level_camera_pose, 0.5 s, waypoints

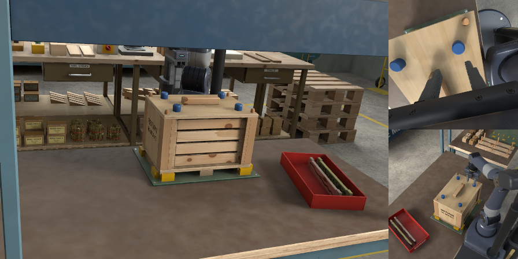R -36 348 1424, 1 100 0, -35 1 94, 46. Base. Camera 635, 3 34 94, 99 -10 0
R491587606501600500465501594046 B500500500

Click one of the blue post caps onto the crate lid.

R483586608501600500465500593046
